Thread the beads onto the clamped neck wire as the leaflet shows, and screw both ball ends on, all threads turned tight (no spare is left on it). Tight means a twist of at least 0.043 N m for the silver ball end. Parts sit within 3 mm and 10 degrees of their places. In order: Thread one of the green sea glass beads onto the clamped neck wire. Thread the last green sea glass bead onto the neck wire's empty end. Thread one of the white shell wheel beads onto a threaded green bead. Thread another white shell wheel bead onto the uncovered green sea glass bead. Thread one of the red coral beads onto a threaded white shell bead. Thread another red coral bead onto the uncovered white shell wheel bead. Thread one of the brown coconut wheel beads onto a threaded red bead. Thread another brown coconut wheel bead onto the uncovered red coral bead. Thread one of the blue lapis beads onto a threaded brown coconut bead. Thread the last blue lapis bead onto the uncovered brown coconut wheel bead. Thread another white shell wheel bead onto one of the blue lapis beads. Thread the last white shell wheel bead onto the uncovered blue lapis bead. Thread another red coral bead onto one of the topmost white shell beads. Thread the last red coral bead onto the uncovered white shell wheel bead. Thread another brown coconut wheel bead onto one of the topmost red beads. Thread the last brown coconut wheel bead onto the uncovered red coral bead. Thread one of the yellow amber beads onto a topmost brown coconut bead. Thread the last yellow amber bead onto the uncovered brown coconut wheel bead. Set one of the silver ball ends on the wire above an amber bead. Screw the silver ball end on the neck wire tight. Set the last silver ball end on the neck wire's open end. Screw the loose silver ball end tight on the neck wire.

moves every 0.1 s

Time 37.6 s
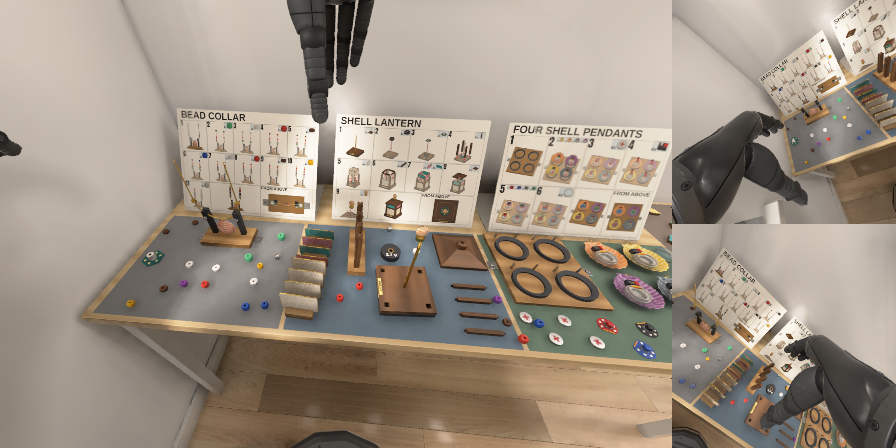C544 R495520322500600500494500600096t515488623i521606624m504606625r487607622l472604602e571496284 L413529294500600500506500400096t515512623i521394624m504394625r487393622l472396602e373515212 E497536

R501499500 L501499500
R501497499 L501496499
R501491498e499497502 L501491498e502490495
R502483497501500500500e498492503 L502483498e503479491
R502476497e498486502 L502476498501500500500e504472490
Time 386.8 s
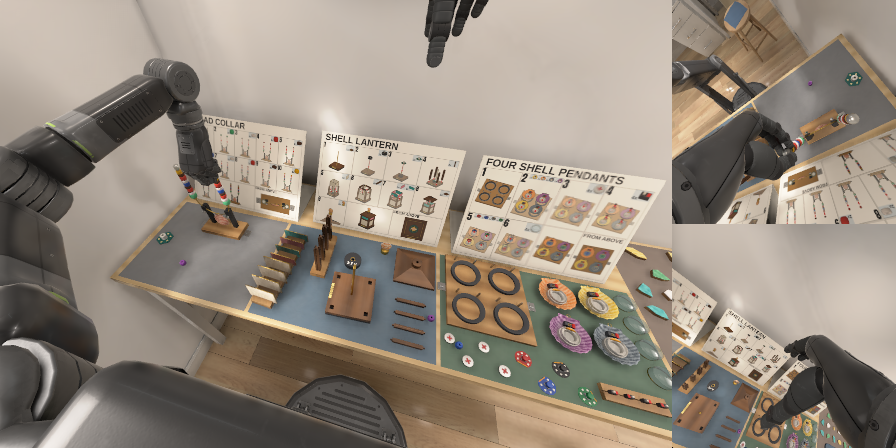C550 R528519336500600500525500597096t515488623i521606624m504606625r487607622l472604602e586502276 L418600379509587549515450585004t522462624i524441625m505444624r490457556l478459551e392554307 E515549

L501499497500500500500i500499500
Lt499501500i500498500m500497500
Lt499501500i500497500m500497501
Lt498506500i500494500m500493501r500501501l500501501
Lt495514500i500489500m500485501r500502504l501502503
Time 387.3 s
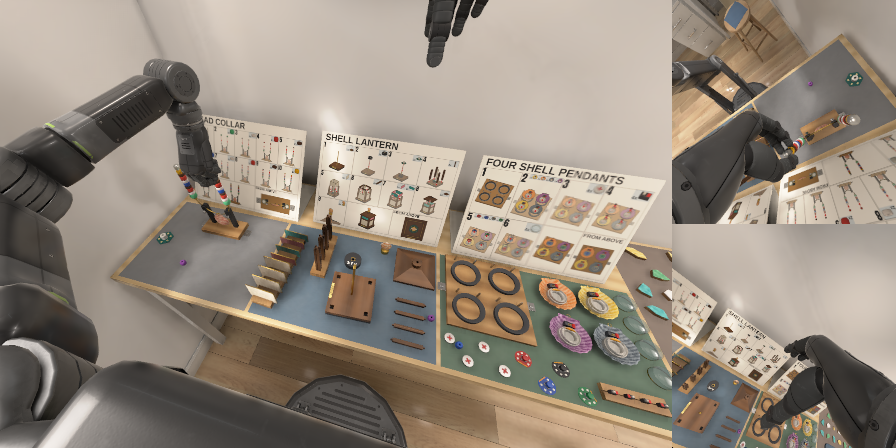C550 R528519336500600500525500597096t515488623i521606624m504606625r487607622l472604602e586502276 L418600378509587549515450585012t522465624i525437625m505440624r490457556l478459551e391554307 E515549

Lt493522499i499485500m501481500r500501503l500502505
Lt495521500i499483500m501481500r500501507
Lt497515500i499487500m501487500r500501505l500500502
Lr500501505l500499503
hold
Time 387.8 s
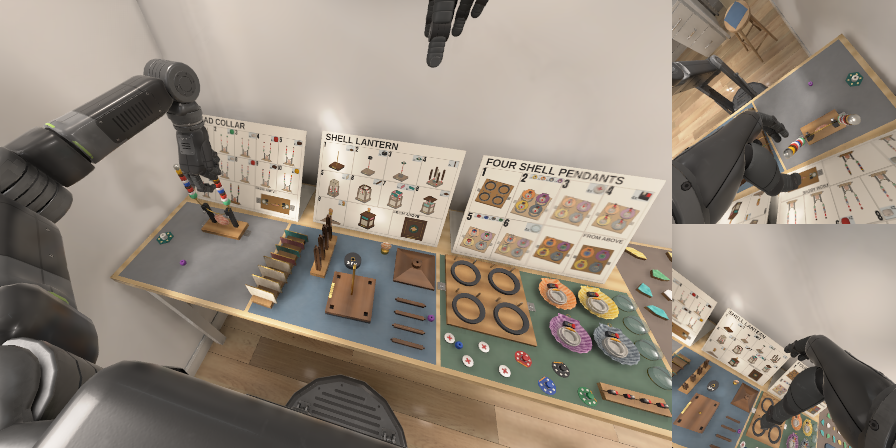C550 R528519336500600500525500597096t515488623i521606624m504606625r487607622l472604602e586502276 L418600378509587549515450585059t515491624i524416625m506416625r490460565l478460557e391554307 E515549

Lr500500502
Ll500500501
hold
L501497499500499500500l501501502
L501496499500492500500e501497501
L502494498500482500500e502497502
L504493498500467500500e504497504
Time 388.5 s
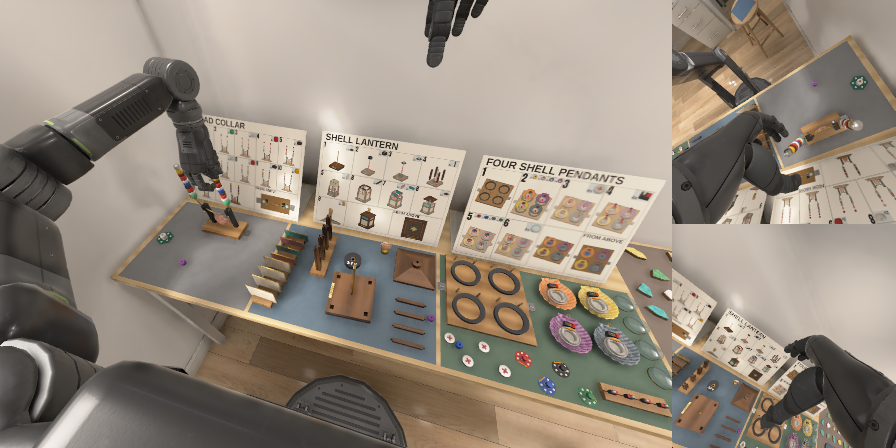C550 R528519336500600500525500597096t515488623i521606624m504606625r487607622l472604602e586502276 L418599378503587550504450587060t515491624i524416625m506416625r490460566l479461560e392553307 E515549

L505492499500456500500e506497506
L505491501500449501500
L505491501500448501500
L505492501500447500500
L504493502500447500500
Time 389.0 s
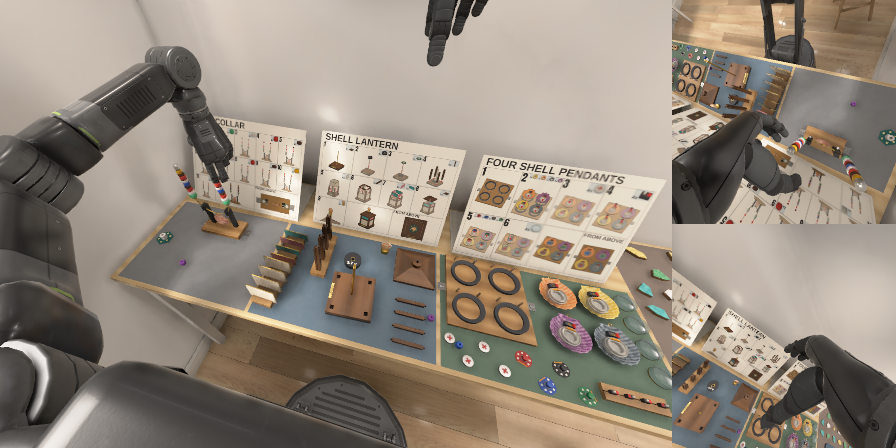C550 R528519336500600500525500597096t515488623i521606624m504606625r487607622l472604602e586502276 L418596379464587534438450560060t515491624i524416625m506416625r490460566l479461560e395553310 E515549

L503493503501447500500
L502494503500447501500e504495503
L501495503500448500500
L501494503500448500500
L500495503501448500500
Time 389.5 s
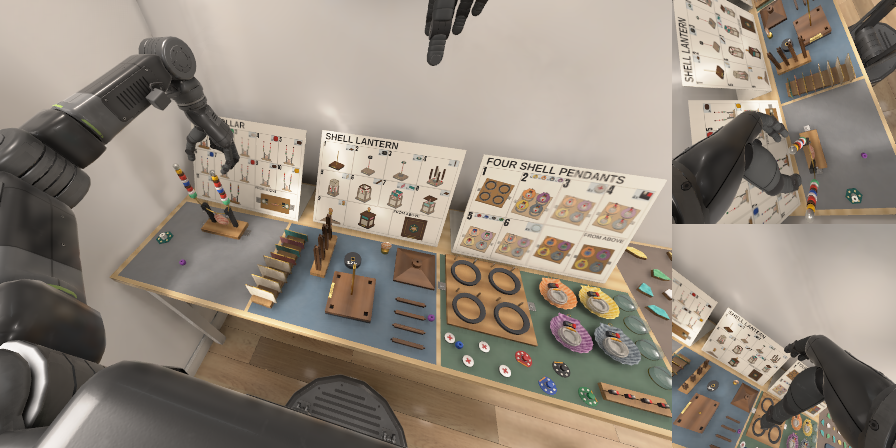C550 R528519336500600500525500597096t515488623i521606624m504606625r487607622l472604602e586501276 L418593379451587491414450486060t515491624i524416625m506416625r490460566l479461560e397551312 E515549

L499496502501448499500
L496496501506447493500
L495496499513447487500
L494496496520447487500e458503458
L496496494523448489500
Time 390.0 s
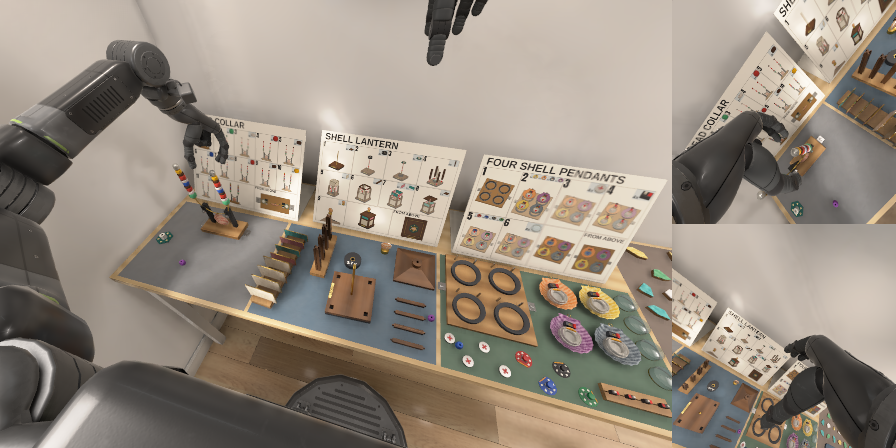C550 R528519335500600499525500597096t515488623i521606624m504606625r487607622l472604602e586502276 L417592379485595473458469415060t515491624i524416625m506416625r490460566l479461560e386553301 E515549

L500497494523451494500
L502498495522453497500
L504494493515468499500
L504488489507485499500
L505485481
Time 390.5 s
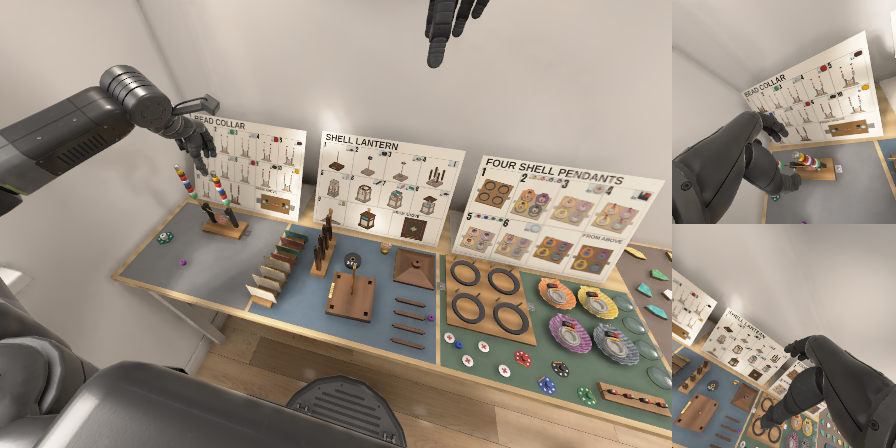C550 R528519336500600500525500597096t515488623i521606624m504606625r487607622l472604602e586502276 L418590377500600500518500402060t515491624i523416625m506416625r490460566l479461560e377553289 E515549

L506486471
L508488465
L508490465
L507493470
L506496477
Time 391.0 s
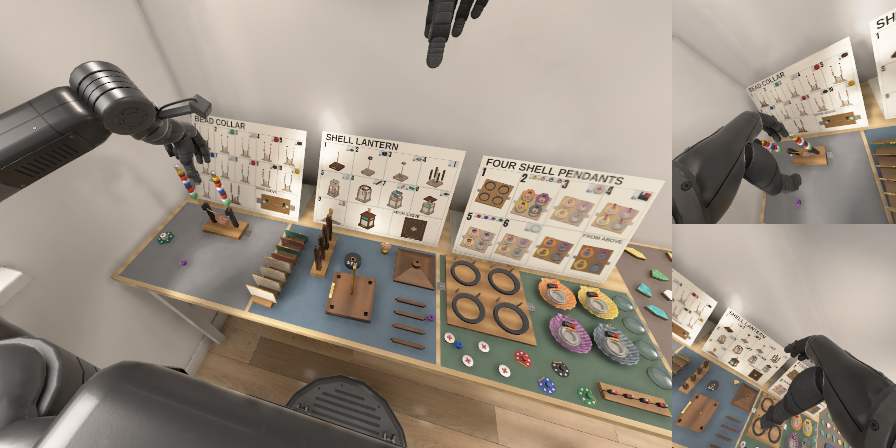C550 R528519336500600500525500597096t515488623i521606624m504606625r487607622l472604602e587502277 L422585362500600501518501402060t515491624i523416625m506416625r490460566l479461560e373552281 E515549

L505498484
L503498490
L502498494
hold
hold
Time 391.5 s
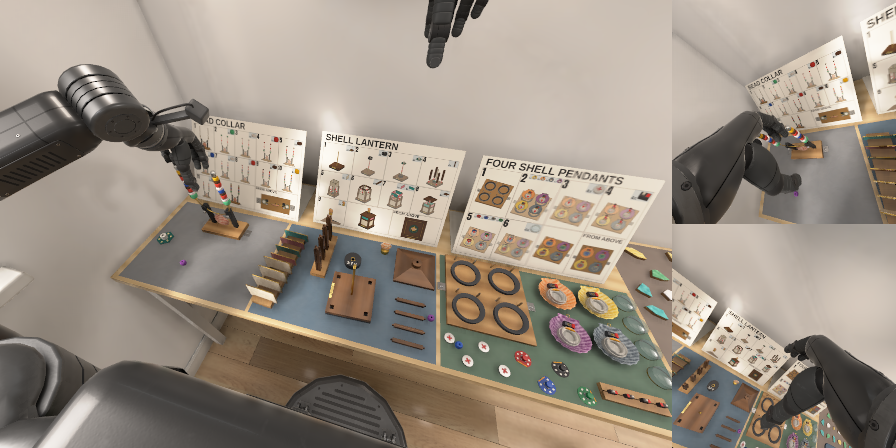C550 R528519336500600500525500597096t515488623i521606624m504606625r487607622l472604602e586502277 L423585357500600500518500402060t515491624i523416625m506416625r490460566l479461560e372551278 E515549

hold
hold
hold
hold
hold
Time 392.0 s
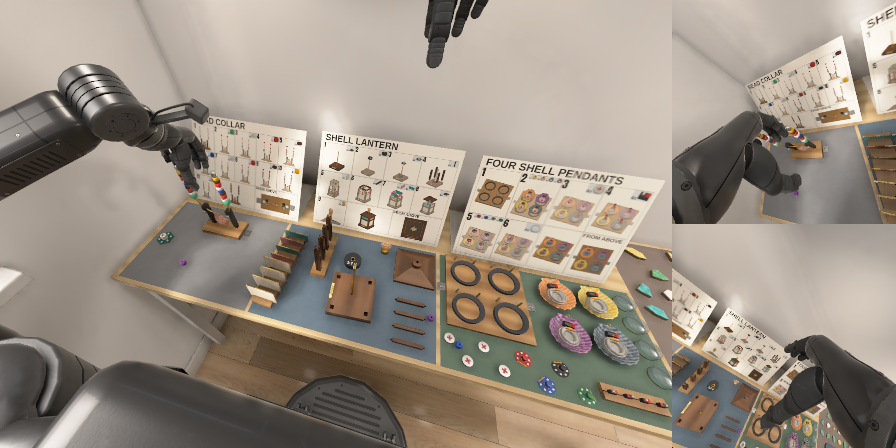C550 R528519336500600500525500597096t515488623i521606624m504606625r487607622l472604602e586502277 L423585357500600500518500402060t515491624i523416625m506416625r490460566l479461560e372551279 E515549

hold
hold
hold
hold
hold
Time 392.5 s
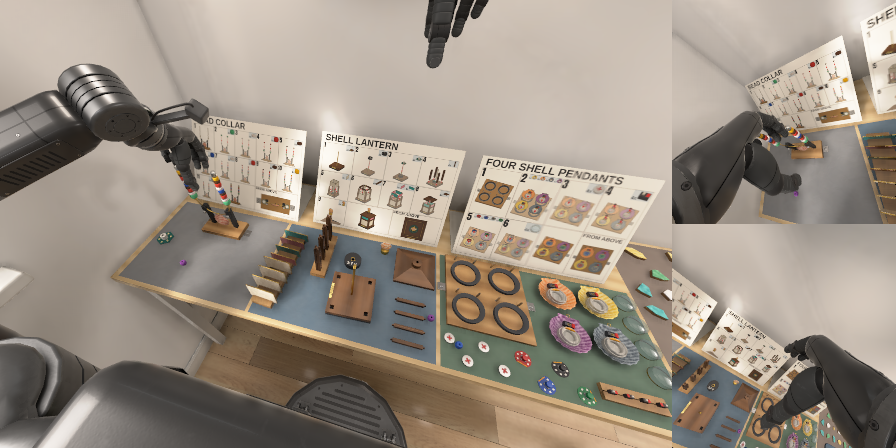C550 R528519336500600500525500597096t515488623i521606624m504606625r487607622l472604602e586502277 L423585357500600500518500402060t515491624i523416625m506416625r490460566l479461560e372551279 E515549

done
